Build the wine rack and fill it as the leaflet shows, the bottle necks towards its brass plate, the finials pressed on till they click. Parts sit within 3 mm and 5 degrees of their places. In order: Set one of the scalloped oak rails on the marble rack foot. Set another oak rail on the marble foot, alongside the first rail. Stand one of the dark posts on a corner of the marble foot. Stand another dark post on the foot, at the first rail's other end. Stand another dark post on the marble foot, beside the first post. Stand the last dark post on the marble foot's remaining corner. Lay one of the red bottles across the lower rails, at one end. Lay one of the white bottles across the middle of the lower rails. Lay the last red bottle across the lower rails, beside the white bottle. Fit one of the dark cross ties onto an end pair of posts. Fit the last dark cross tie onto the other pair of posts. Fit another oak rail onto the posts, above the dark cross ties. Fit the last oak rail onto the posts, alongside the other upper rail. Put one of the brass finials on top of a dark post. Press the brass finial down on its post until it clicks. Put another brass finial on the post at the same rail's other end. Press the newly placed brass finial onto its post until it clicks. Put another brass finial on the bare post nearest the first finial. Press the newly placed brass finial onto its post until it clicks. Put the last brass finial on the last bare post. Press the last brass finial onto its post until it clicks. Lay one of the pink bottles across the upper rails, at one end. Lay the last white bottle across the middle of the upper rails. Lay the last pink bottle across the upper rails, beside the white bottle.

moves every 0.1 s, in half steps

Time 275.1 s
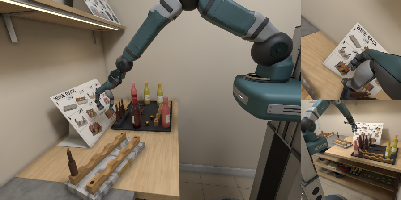C520 R443569425499600499403499526035t515522624i521571625m505572625e537459404

R518510616500518498500
R518510614500518498500
R515508609502516500500
R514508590502514500500
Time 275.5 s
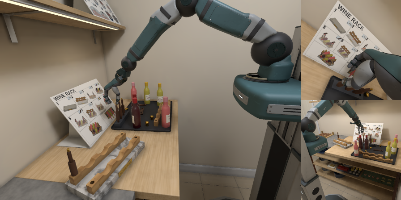C520 R446571447500600500407500537035t515522624i521571625m505572625e538462414

R512504567500510500500
R507502539
hold
R501500502500500500500
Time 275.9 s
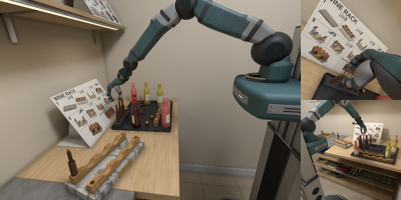C520 R447571454500600500409500541035t515522624i521571625m505572625e538464417

hold
R502504500
R501520502
R500540502
R500554502
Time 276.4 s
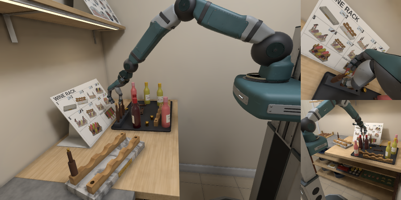C520 R447575454500600500409500541035t515522624i521571625m505572625e537466418

R500562500
R500560500
R500556500
R500546500
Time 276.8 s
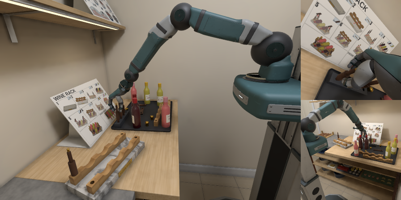C520 R447588454500600500409500541035t515522624i521571625m505572625e534475420

R500534500
R502518500
hold
hold
